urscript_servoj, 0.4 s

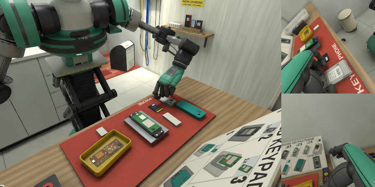R joints 2 28 54 139 78 -78 37, 406 -345 274, 51 66 -55, 86 -39 33, 96, tips 15 -12 123, 21 106 124, 4 106 125, -13 107 122, -28 104 102. L joints 50 55 -42 102 94 -77 -53, 471 184 27, 0 1 -100, -7 100 1, 32, tips 16 -14 109, 16 -79 109, 6 -44 74, -10 -40 66, -22 -39 59. Torso joints 212. Base. Camera 871 -253 425, -66 51 -55, 61 79 0
servoj([0.0426, 0.4972, 0.9494, 2.4301, 1.3552, -1.3578, 0.6528]) # right
rq_move(0) # right
set_thumb([0.015, -0.012, 0.123]) # right
set_index([0.021, 0.106, 0.124]) # right
set_middle([0.004, 0.106, 0.125]) # right
set_ring([-0.013, 0.107, 0.122]) # right
set_little([-0.028, 0.104, 0.102]) # right
servoj([0.8712, 0.9555, -0.7301, 1.7868, 1.6445, -1.3363, -0.9281]) # left
rq_move(169) # left
set_thumb([0.016, -0.014, 0.109]) # left
set_index([0.016, -0.079, 0.109]) # left
set_middle([0.006, -0.044, 0.074]) # left
set_ring([-0.010, -0.040, 0.066]) # left
set_little([-0.022, -0.039, 0.059]) # left
set_torso([0.212])
set_base([0.000, 0.000, 0.0000])

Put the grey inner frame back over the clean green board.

servoj([0.8546, 0.9484, -0.7387, 1.7732, 1.6320, -1.3201, -0.9452]) # left
rq_move(170) # left
set_index([0.016, -0.080, 0.110]) # left
set_ring([-0.010, -0.041, 0.065]) # left
set_little([-0.021, -0.039, 0.059]) # left
